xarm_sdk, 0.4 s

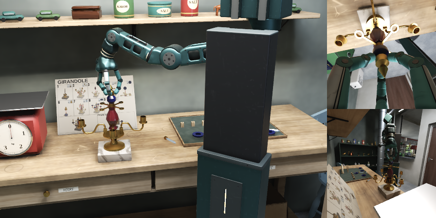R -62 601 306, -10 -20 -97, 6 -98 19, 28, tips 0 -23 152, 20 12 153, -18 10 152. Base. Camera -1200 -398 761, 79 51 -34, 53 -85 -1
arm.set_servo_cartesian([-62.4, 600.6, 305.6, 168.7, 6.3, 2.1])
arm.set_gripper_position(160)
arm.move_thumb(0.0, -22.9, 151.9)
arm.move_index(19.9, 11.5, 152.7)
arm.move_middle(-17.9, 10.4, 152.3)
base.move(0.0, 0.0, 0.0)

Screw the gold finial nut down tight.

arm.set_servo_cartesian([-62.1, 600.2, 305.2, 168.7, 6.3, -19.5])
arm.set_gripper_position(41)
arm.move_thumb(0.0, -10.5, 146.6)
arm.move_index(2.4, 1.5, 143.6)
arm.move_middle(-2.0, 0.8, 143.3)
